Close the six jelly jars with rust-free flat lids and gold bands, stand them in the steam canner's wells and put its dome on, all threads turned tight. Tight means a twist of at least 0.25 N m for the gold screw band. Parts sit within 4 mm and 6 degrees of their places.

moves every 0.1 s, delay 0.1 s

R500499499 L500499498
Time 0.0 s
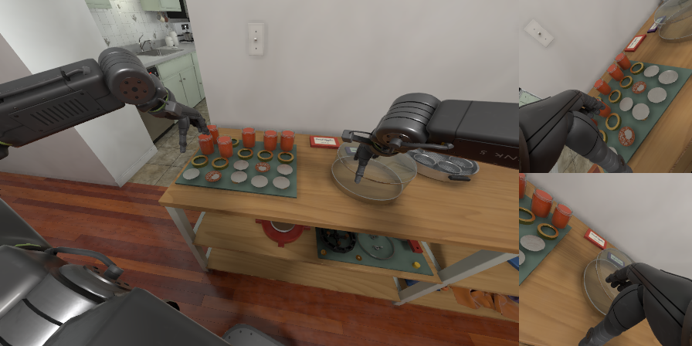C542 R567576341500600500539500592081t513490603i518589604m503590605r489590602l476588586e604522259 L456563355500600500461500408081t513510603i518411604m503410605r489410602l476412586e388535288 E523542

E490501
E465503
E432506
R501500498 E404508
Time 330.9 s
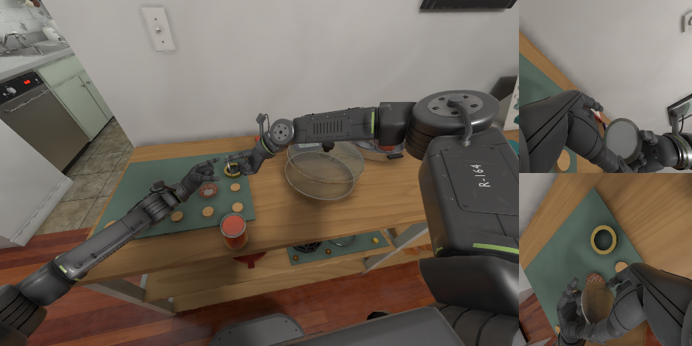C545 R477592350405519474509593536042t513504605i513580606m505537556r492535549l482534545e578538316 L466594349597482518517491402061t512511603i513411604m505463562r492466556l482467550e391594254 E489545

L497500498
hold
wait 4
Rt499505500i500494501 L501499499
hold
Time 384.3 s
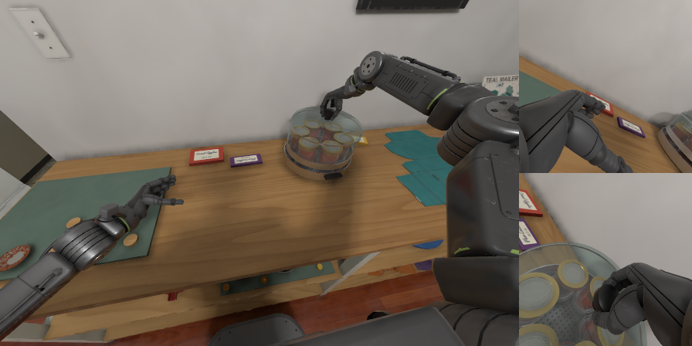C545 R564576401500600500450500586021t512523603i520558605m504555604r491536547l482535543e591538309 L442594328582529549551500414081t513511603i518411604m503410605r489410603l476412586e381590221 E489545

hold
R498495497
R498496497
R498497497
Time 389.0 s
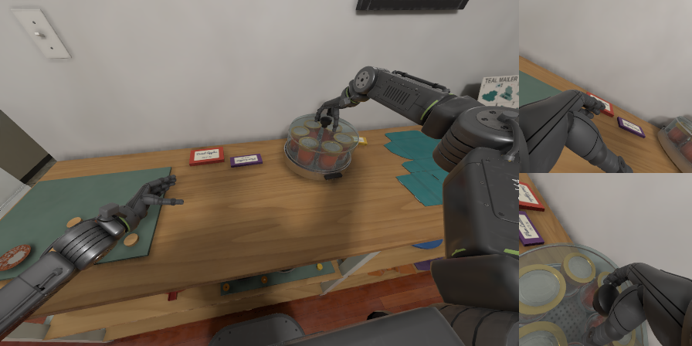C545 R563584402500600500450500586074t512496604i520583605m505583605r492533554l482533549e592542310 L442594328582529549551500414081t513511603i518411604m503410605r489410603l476412586e381590221 E489545

R500498498r500501501l500500501
R500496498
R502489496
R505482493
R512476486
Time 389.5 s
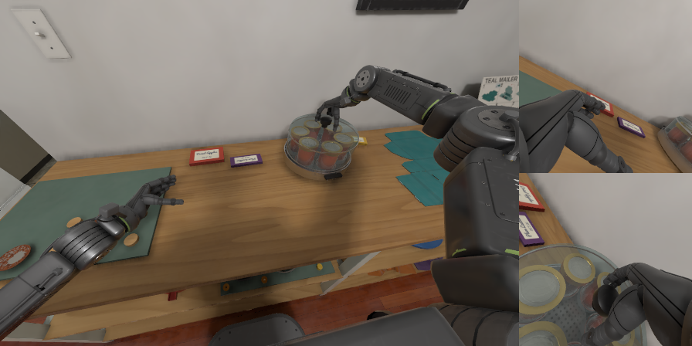C545 R564582401500600500450500586074t512496604i520583605m505583605r492534555l482533550e593540309 L442594328582529549551500414081t513511603i518411604m503410605r489410603l476412586e381590221 E489545

R520473480l501500500
R525474475
R527478473
R523484477
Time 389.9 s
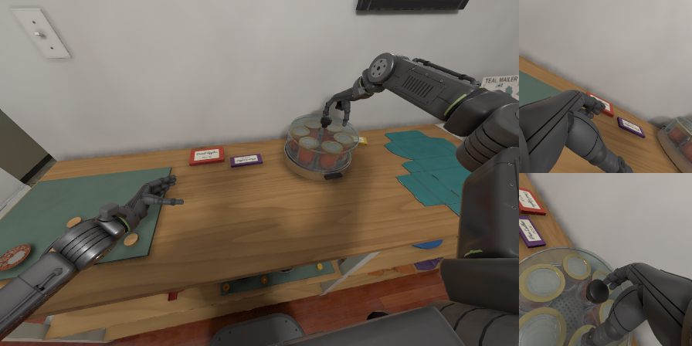C545 R570574395500600501450500586074t512496604i520583605m505583605r492534555l482533550e601538302 L442594328582529549551500414081t513511603i518411604m503410605r489410603l476412586e381590221 E489545

R516489483
R509494490
hold
R501498498
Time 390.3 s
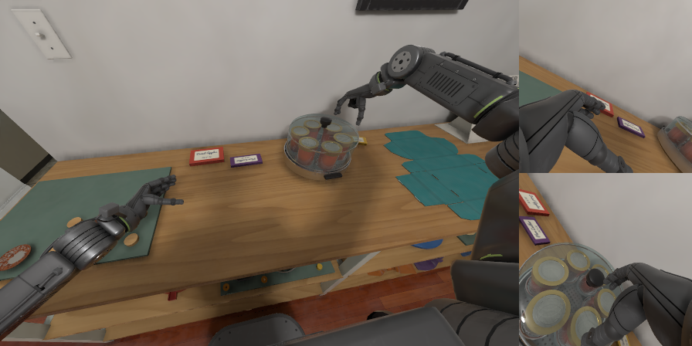C545 R576570390500600500450500586074t512496604i520583605m505583605r492534555l482533550e605538299 L442594328582529549551500414081t513511603i518411604m503410605r489410603l476412586e381590222 E489545

hold
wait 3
R500500500
hold
hold
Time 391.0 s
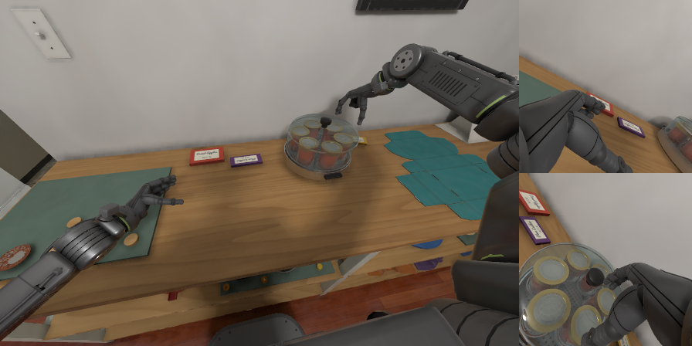C545 R576570390500600500450500586074t512496604i520583605m505583605r492534555l482533550e605538299 L442594328582529549551500414081t513511603i518411604m503410605r489410603l476412586e381590222 E489545

hold
hold
hold
hold
